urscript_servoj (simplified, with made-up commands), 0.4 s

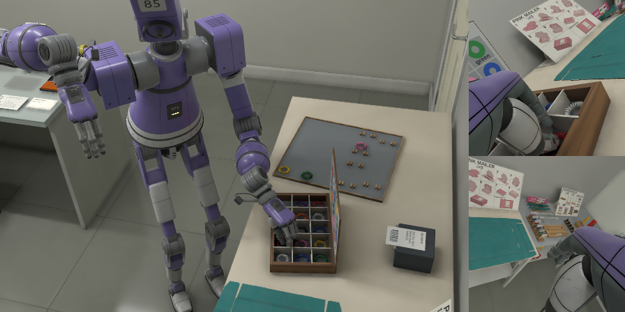R joints 17 126 28 101 116 -71 27, 431 -321 571, 0 0 -100, 100 0 0, 96, tips 15 -12 123, 21 106 124, 4 106 125, -13 107 122. L joints 23 11 -22 96 -27 -50 52, 535 154 38, 37 3 -93, -90 -25 -37, 4, tips 15 -34 125, 16 -61 126, 6 -44 74, -10 -40 66. Torso joints 490. Base. Camera 1574 -434 1397, -71 30 -64, 43 90 -6
right: servoj([0.2995, 2.2011, 0.4903, 1.7578, 2.0232, -1.2403, 0.4631])
right: rq_move(0)
right: set_thumb([0.015, -0.012, 0.123])
right: set_index([0.021, 0.106, 0.124])
right: set_middle([0.004, 0.106, 0.125])
right: set_ring([-0.013, 0.107, 0.122])
left: servoj([0.4081, 0.2004, -0.3891, 1.6707, -0.4652, -0.8751, 0.9049])
left: rq_move(245)
left: set_thumb([0.015, -0.034, 0.125])
left: set_index([0.016, -0.061, 0.126])
left: set_middle([0.006, -0.044, 0.074])
left: set_ring([-0.010, -0.040, 0.066])
set_torso([0.490])
set_base([0.000, 0.000, 0.0000])

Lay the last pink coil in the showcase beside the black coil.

right: servoj([0.2965, 2.2014, 0.4895, 1.7582, 2.0225, -1.2384, 0.4634])
left: servoj([0.4668, 0.2459, -0.3812, 1.9053, -0.3011, -1.1538, 0.7602])
left: rq_move(246)
